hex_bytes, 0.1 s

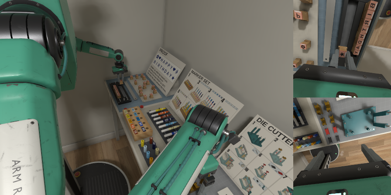R 137 473 265, 0 100 0, 34 0 -94, 110. L -200 665 1140, -1 100 -1, -92 -1 -40, 19. Base. Camera 740, 1 59 81, 100 -1 0

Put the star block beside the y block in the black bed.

7FB7FD7FD8008008000007A48A781280F7F8812FFF800800800
